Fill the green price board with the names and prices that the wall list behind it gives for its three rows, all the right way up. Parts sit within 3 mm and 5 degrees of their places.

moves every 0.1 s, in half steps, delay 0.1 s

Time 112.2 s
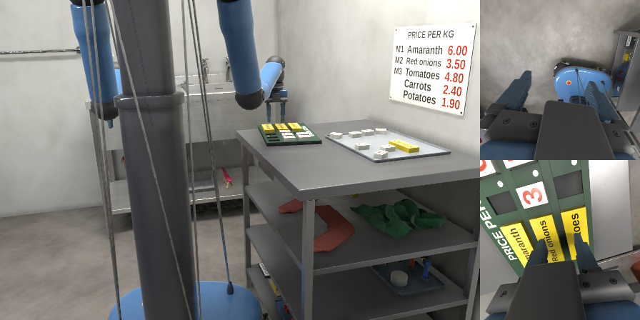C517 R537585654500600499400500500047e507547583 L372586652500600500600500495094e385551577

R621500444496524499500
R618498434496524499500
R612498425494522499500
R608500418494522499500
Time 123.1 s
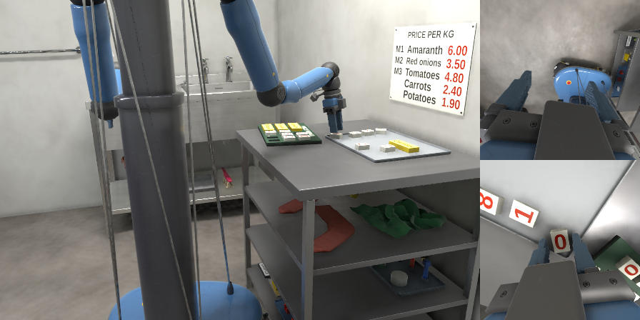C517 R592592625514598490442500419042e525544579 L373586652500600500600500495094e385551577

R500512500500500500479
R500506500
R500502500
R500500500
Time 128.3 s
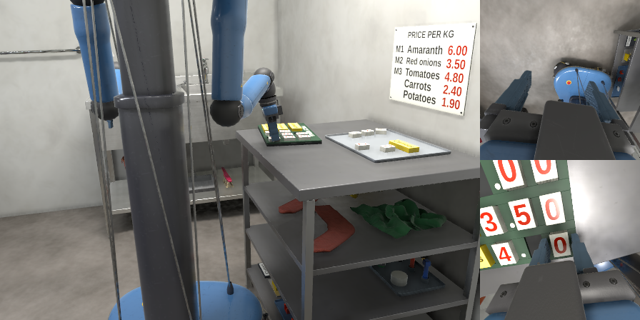C517 R530593610517598501507500400039e488551538 L373586652500600500600500495094e385551577

hold
hold
hold
R500496500
R500490500
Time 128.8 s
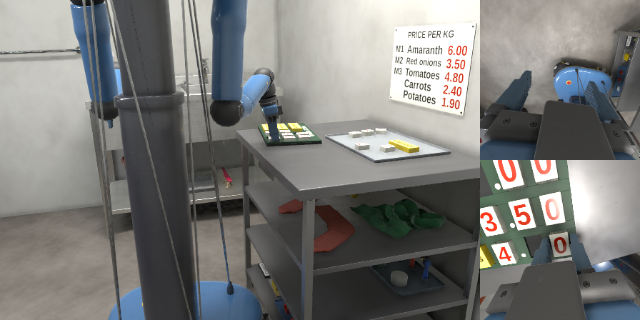C517 R530593610517598501507500400035e488551538 L373586652500600500600500495094e385551577

R500482500
R500472502
R508468506500504502500
R524474517503514503500
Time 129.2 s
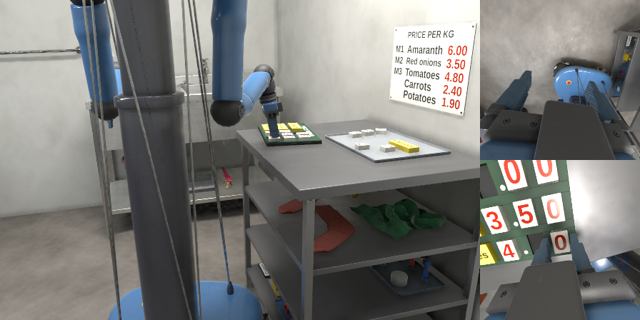C517 R530589610517598501507500400035e489551539 L373586652500600500600500495094e385551577

R548484530504526507512
R574494545507540513500
R592500555510550516500
R603502556512554516500
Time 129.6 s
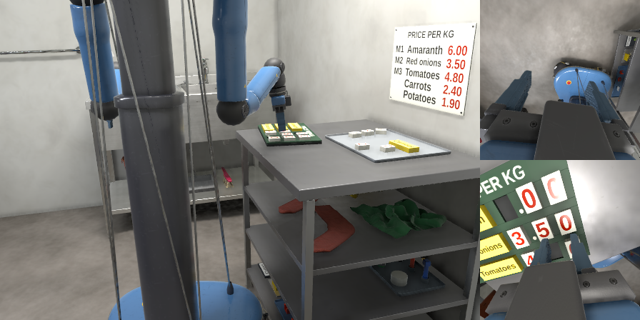C517 R540585617511599502487503401043e494552551 L372586652500600500600500495094e385551577

R611500555514556515500
R614498552516556515500
R617496545518558514500
R622496542520560514500
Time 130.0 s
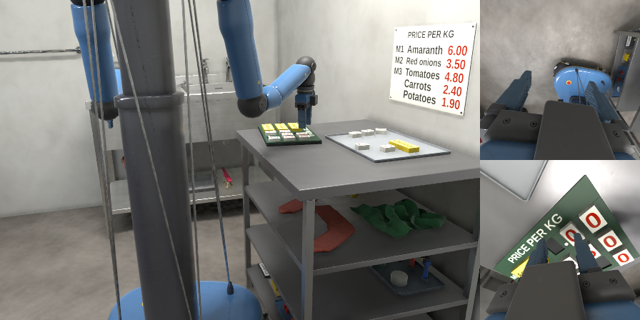C517 R564585629500600509447508416047e510550569 L373586652500600500600500495094e385551577

R623496538520560514500
R626496531519560512500
R629496526521560512500
R630498520523560511500
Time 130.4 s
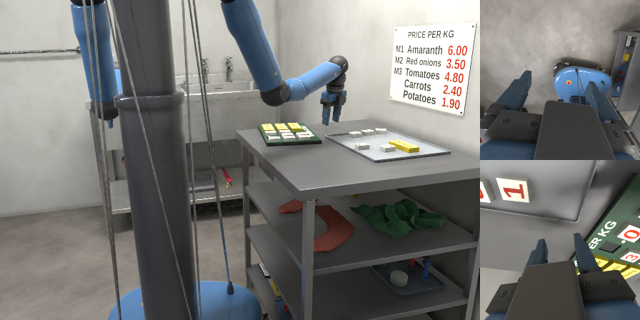C517 R592584637496597524414509450047e530542578 L373586652500600500600500495094e385551577

R630498513523562509500
R631500507522562507500
R626502502522560507500
R610508497520554506500
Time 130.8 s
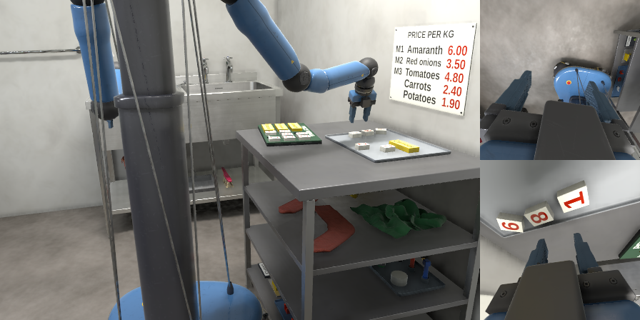C517 R621584641503592540400505496047e548531581 L373586652500600500600500495094e385551577

R585510495515542503500
R550510495508524500500
R522508497504512499500
hold
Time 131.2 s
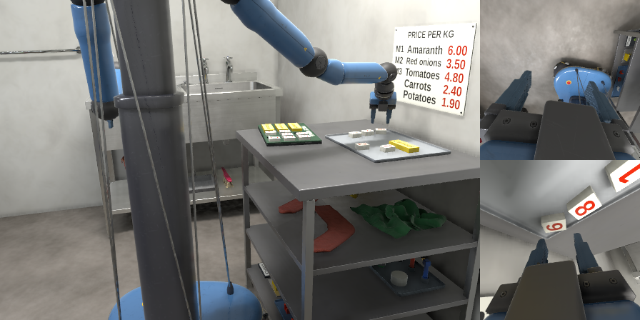C517 R640586640513587548404499527047e560520581 L373586652500600500600500495094e385551577

hold
hold
hold
R500510502
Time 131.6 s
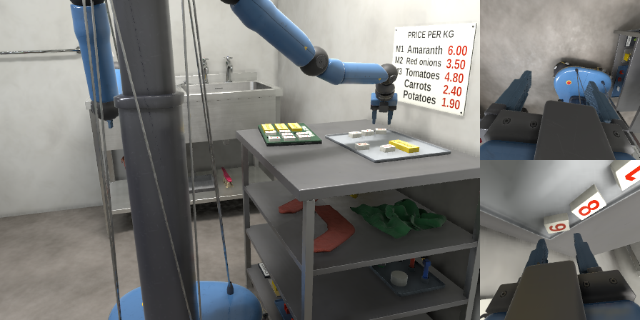C517 R641586640514587548404500529047e560520581 L373586652500600500600500495094e385551577

R500520502
R500524500
R500526500
R502520500
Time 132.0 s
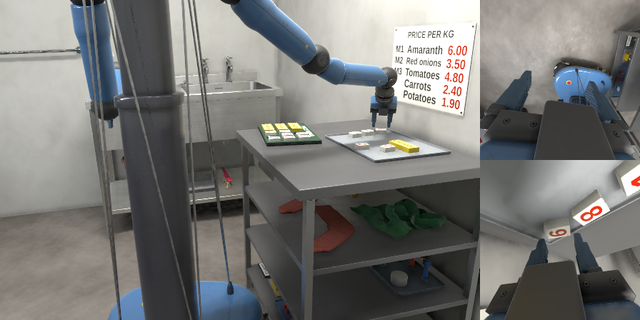C517 R641590640514587548404500529047e561518582 L373586652500600500600500495094e385551577

R500512500500500500486
R500506500
R500502500
R500500500
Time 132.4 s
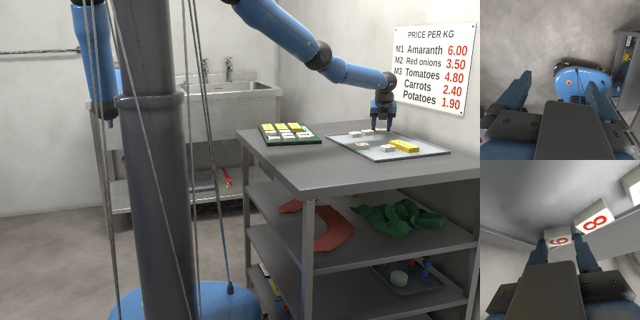C517 R641593640514587548404500529047e563515582 L373586652500600500600500495094e385551577

hold
hold
hold
R500502500500500500490
hold
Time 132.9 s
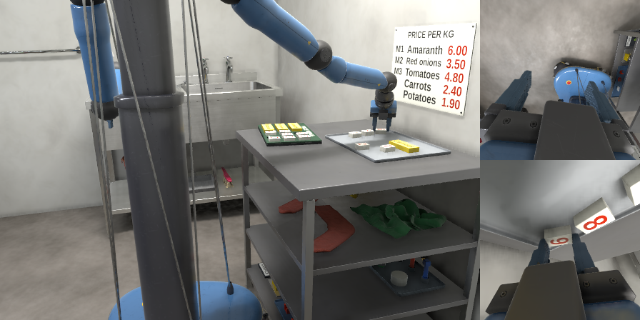C517 R641593640514587548404500529041e563515583 L373586652500600500600500495094e385551577

hold
R500492500
R500480500
R500466500
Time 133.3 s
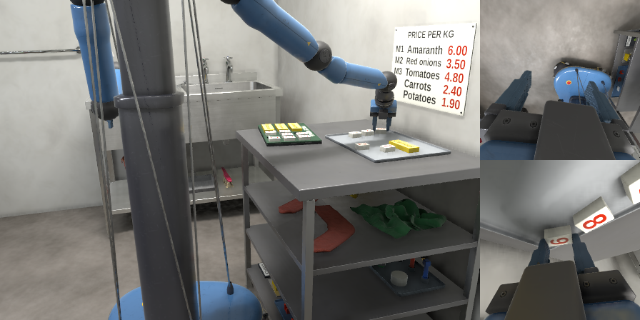C517 R641592640514587548404500529041e563515582 L373586652500600500600500495094e385551577

R494458499
R473462500500496500500
R451474499500494500500
R422486499500490500500
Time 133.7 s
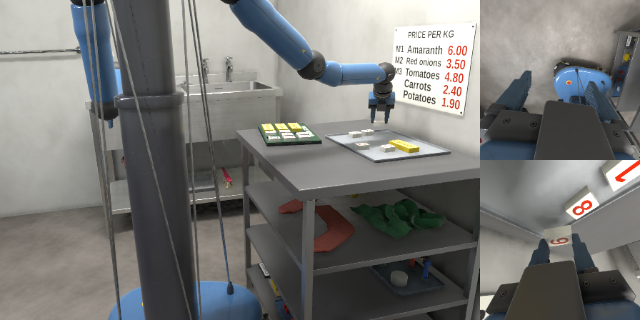C517 R637584640514587548404500527041e558522580 L373586652500600500600500495094e385551577

R396496501500486500500
R381500500502484500500
R377500499502484502500
R377500501500484502500
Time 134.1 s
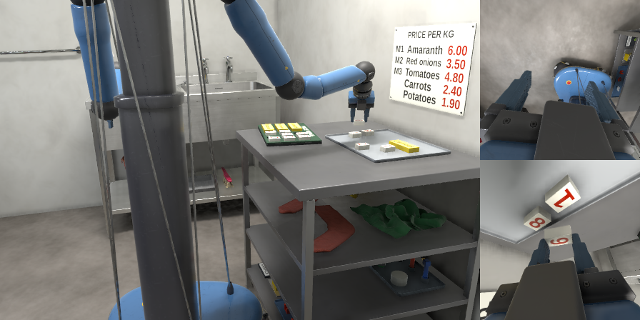C517 R614583639510586549402501518041e540538575 L373586652500600500600500495094e385551577

R377502501500484502500
R377502499500484502500
R377502499500484500500
R377504501500484500500
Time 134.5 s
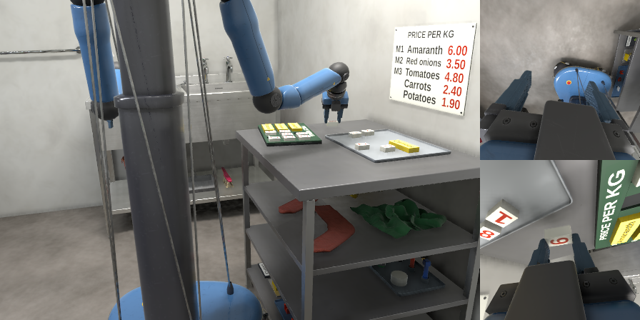C517 R587583639504587550400501507041e521548569 L373586652500600500600500495094e385551577

R379504501500484502500
R393506500500486502500
R412510500500488502500
R443510501
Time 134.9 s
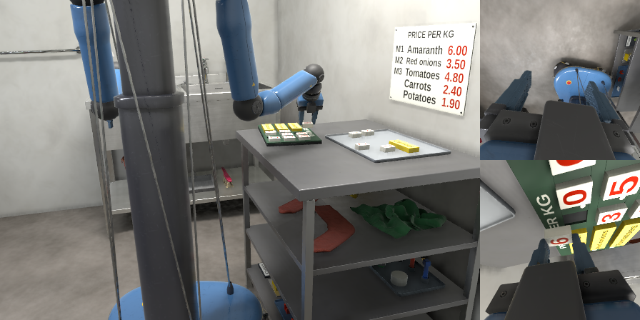C517 R562584639498587550400501496041e505552561 L372586652500600500600500495094e385551577

R471506500500496500500
R490502500
hold
R500500500
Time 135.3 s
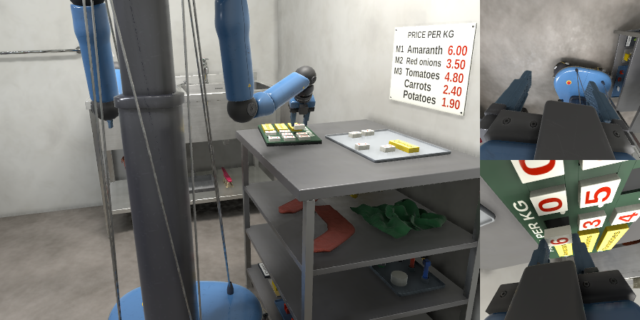C517 R556585639497587550400500493041e500552558 L373586652500600500600500495094e385551577

hold
R500500500
R500506500
R500514500
R498518500
R498518500
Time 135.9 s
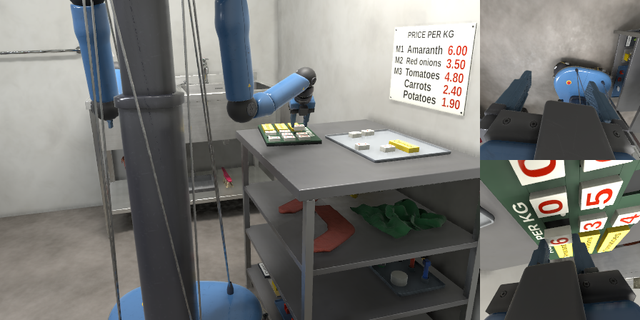C517 R556587639497587550400500493041e500552558 L373586652500600500600500495094e385551577

R500516500
R500514500
R500510500
R500508500
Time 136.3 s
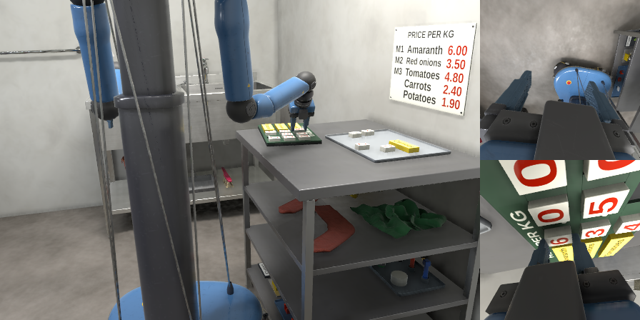C517 R556591639497587550400500493041e499552557 L373586652500600500600500495094e385551577

R500504500
hold
hold
R500500500
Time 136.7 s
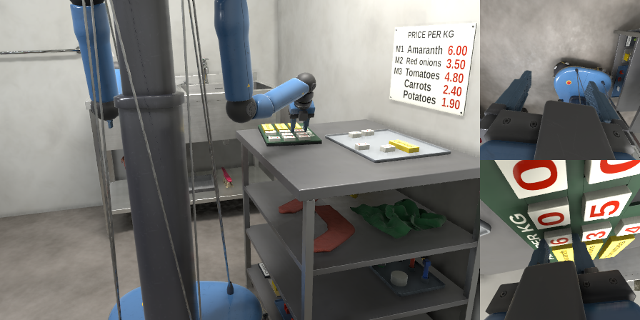C517 R556591639497587550400500493041e499552557 L372586652500600500600500495094e385551577

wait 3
R500500500500500500510
R500500500500500500506
hold
hold
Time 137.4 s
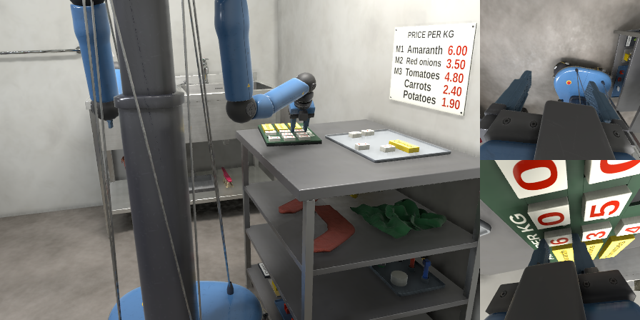C517 R556591639497587550400500493041e499552557 L373586652500600500600500495094e385551577

hold
hold
hold
R500494500
R500486500
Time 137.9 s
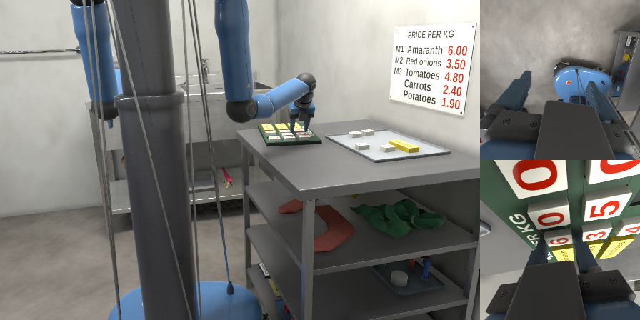C517 R556591639497587550400500493047e499552557 L373586652500600500600500495094e385551577

R500476500
R504468499
R520470498494498499500
R542478497487496499506
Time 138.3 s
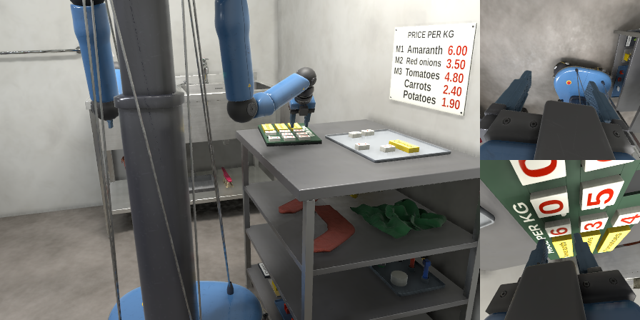C517 R557586639497587549400501493047e500552558 L373586652500600500600500495094e385551577

R570490494479494497500
R597500492472490494500
R613504491468488493500
R619504489467490491500
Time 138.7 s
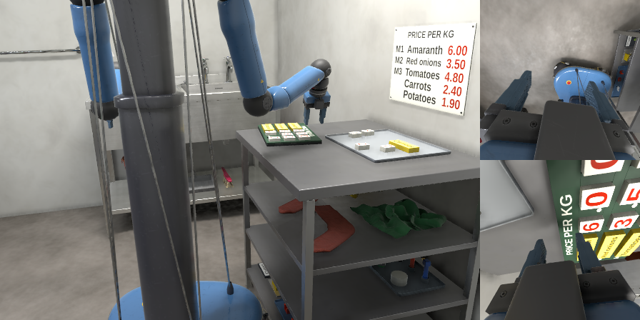C517 R575584638497594533401502486053e513550568 L373586652500600500600500495094e385551577

R618502487467490491500
R618502487467490489500
R619502489466490487500
R619502489466490487500
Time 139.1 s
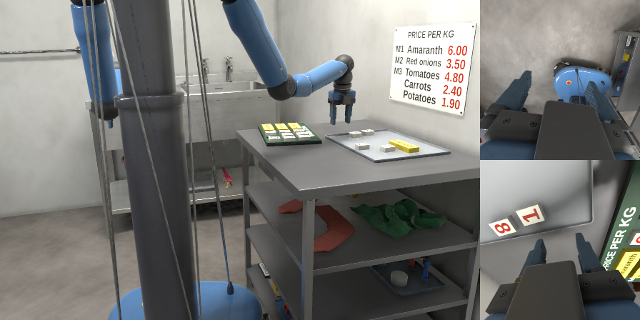C517 R601585635502600508403504478053e533539582 L373586652500600500600500495094e385551577

R607504492471490488500
R593508493475492489500
R562508494484494491500
R532506497492496494500
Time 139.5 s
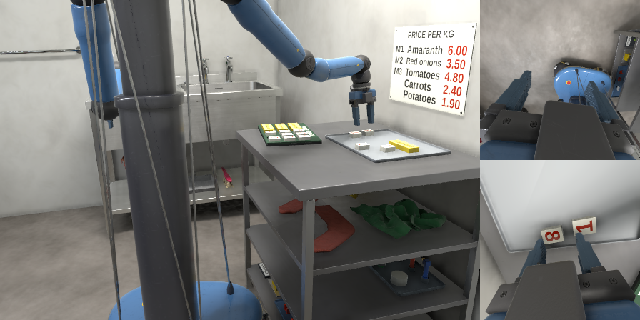C517 R621586634509599489404505471053e551522594 L373586652500600500600500495094e385551577

R512504499
R504500501500500498500
hold
hold
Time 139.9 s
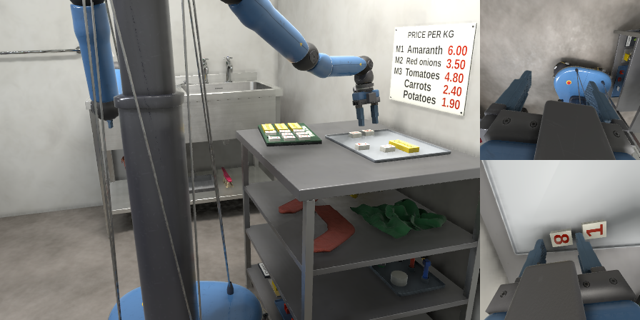C517 R626587633512598486405507469053e555516596 L373586652500600500600500495094e385551577

R500510500
R500520500
R500526500
R500526502
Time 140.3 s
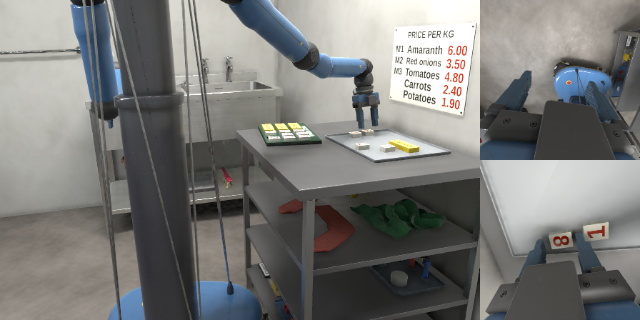C517 R626590633512598486405507469053e555516596 L373586652500600500600500495094e385551577

R500520500
R500512500500500500480
R500506500
R500504500
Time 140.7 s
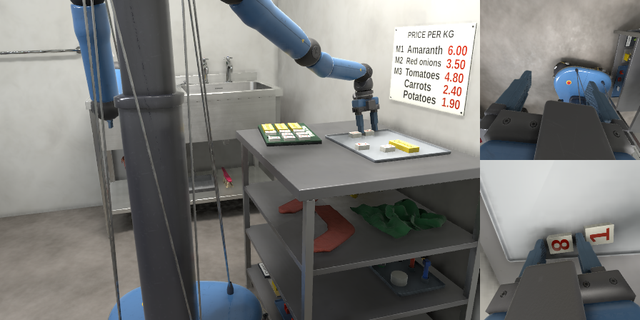C517 R626594633512598486405507469053e557513597 L373586652500600500600500495094e385551577

R500502500
hold
hold
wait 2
R500490500
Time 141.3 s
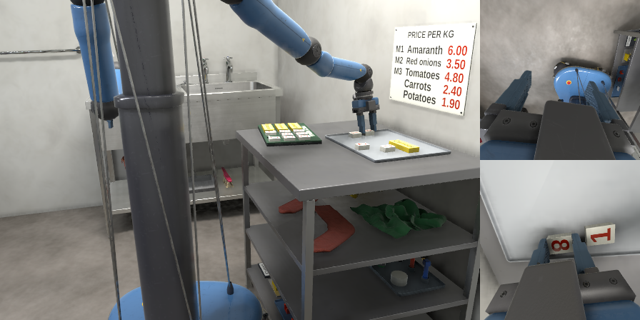C517 R626595634512598486405507469041e557512598 L373586652500600500600500495094e385551577

R500478500
R498466498
R493460497500496500500
R479466497500482500500
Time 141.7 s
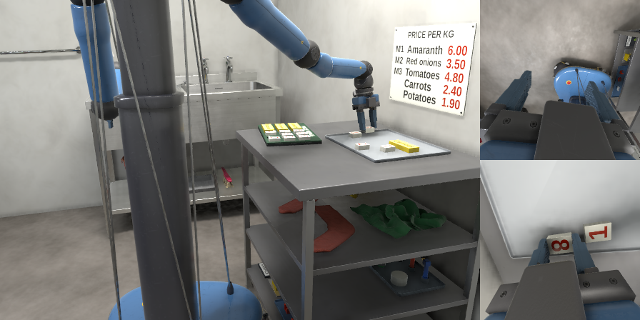C517 R626590634512598486405507469041e555515597 L373586652500600500600500495094e385551577

R460474495500464500500
R437486492500446500500
R420496490498432500500
R407502488498422500500
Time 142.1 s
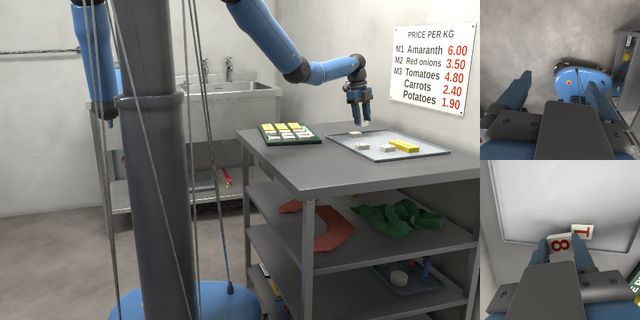C517 R617584632515598490416507446041e544529590 L373586652500600500600500495094e385551577

R399502488500414500500
R395502489500410500500
R395502489498408500500
R393502490498408502500
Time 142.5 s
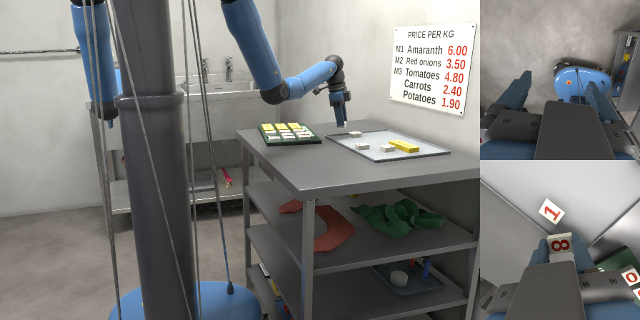C517 R596584630519598501465508407041e525544579 L373586652500600500600500495094e385551577

R393502490498408502500
R393502490500406500500
R393502490500406500500
R391502488498408502500
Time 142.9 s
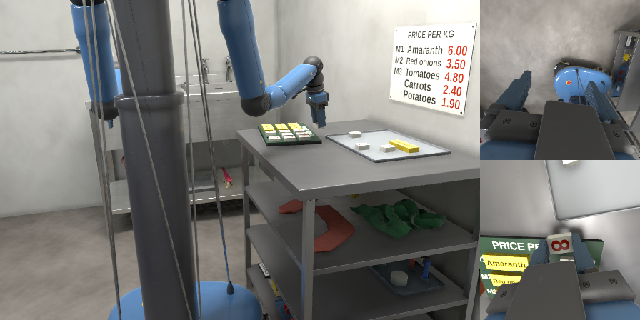C517 R572584627514598513534507406041e509551567 L373586652500600500600500495094e385551577

R391502488498408502500
R391502490500408500500
R393504490500408500500
R401506490500416502500
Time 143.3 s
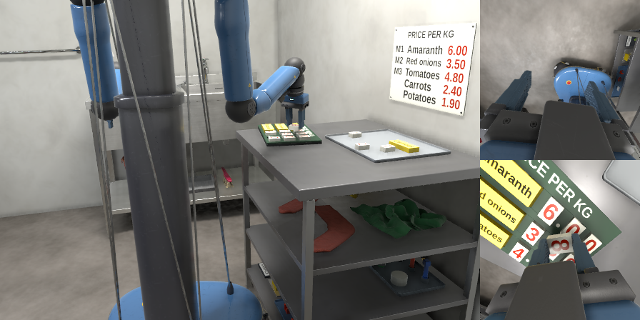C517 R548584624503598518586506450041e497552556 L373586652500600500600500495094e385551577

R416508490500428502500
R439508493500448502500
R466508495500472502500
R487504499500488500500
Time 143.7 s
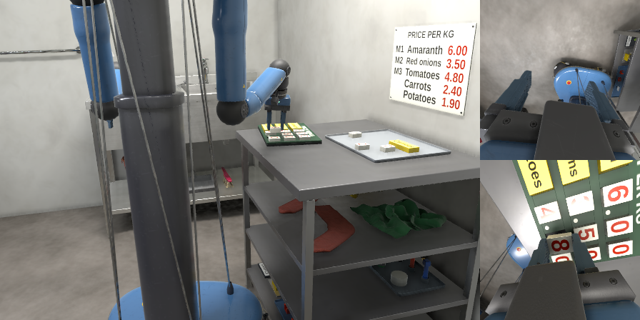C517 R530586622493598517600507502041e492552549 L373586652500600500600500495094e385551577

hold
R500500500
hold
hold
R500504500
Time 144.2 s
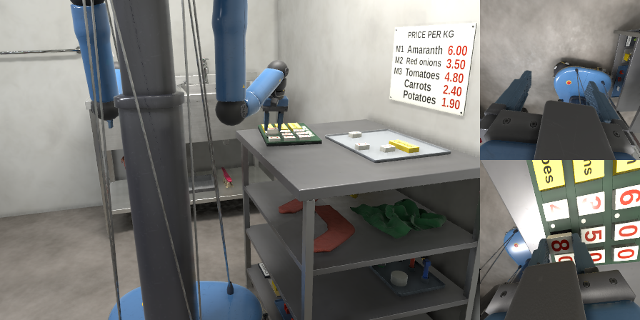C517 R528586622492598517600507507041e492552548 L373586652500600500600500495094e385551577

R500512500
R500516498
R502518498
R502518500
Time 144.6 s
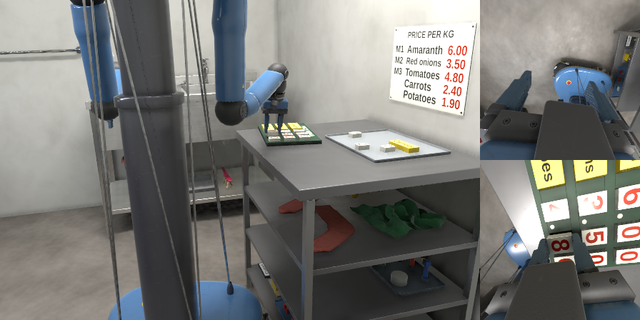C517 R528589622492598517600507507041e491552547 L373586652500600500600500495094e385551577

R500516500
R500512500
R500508500
R500504500
